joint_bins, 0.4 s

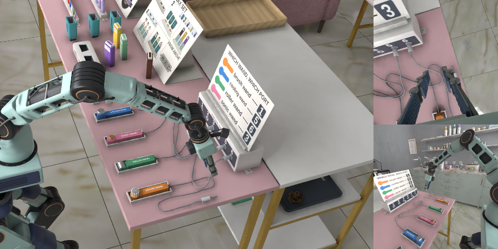R joints 43 45 29 84 -20 37 -10, 644 -237 108, 35 -1 -94, -2 -100 0, 36. Torso joints 301. Base. Camera -46 -1257 1465, 35 63 -69, 91 -39 11

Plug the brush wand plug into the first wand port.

158 124 132 151 132 113 105 67 128 128 128 128
